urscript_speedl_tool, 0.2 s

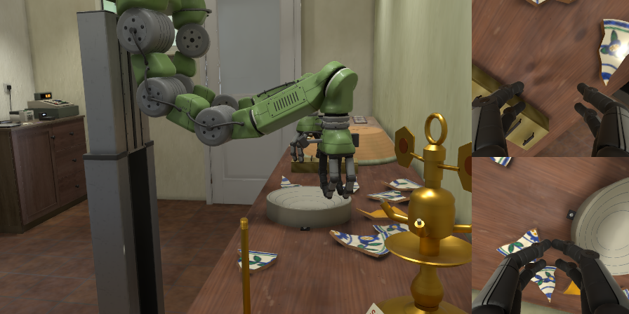R 224 283 993, 0 100 -1, -15 1 99, 0, tips 19 -6 147, 18 10 147, -18 15 147, -18 -15 147. L 256 311 1556, 0 100 0, -88 -1 -47, 84, tips 18 50 147, 18 -50 147, -18 -50 147, -18 50 146. Base. Camera 392, -1 19 98, 100 3 0

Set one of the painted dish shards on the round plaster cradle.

speedl(in_tool([0.001, -0.003, 0.000, 0.00, 0.00, 0.02]), a=5) # right
rq_move(255) # right
set_thumb([0.000, -0.021, 0.001]) # right
set_index([0.000, 0.011, 0.000]) # right
set_middle([0.000, -0.007, 0.000]) # right
set_ring([0.000, 0.008, 0.000]) # right
speedl(in_tool([0.000, 0.000, 0.000, 0.00, 0.00, 0.00]), a=5) # left
rq_move(84) # left
set_thumb([0.000, 0.000, 0.000]) # left
set_index([0.000, 0.000, 0.000]) # left
set_middle([0.000, 0.000, 0.000]) # left
set_ring([0.000, 0.000, 0.000]) # left
set_base([0.000, 0.000, 0.00])
